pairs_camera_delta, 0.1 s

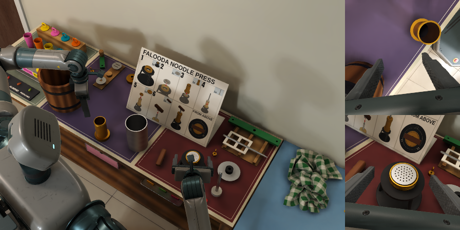R 80 176 1572, 4 -28 96, 100 6 -3, 119. L -362 -39 1665, -2 63 78, 15 77 -62, 83. Base. Camera 2198, 2 -63 -78

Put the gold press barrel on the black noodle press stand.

R: position x=+1 y=+0 z=+0 grip=-14 | L: position x=+3 y=+0 z=-9 rotation rx=+0.0 ry=-0.6 rz=-0.8 | base forward=+0 left=+0 turn_left=+0.0
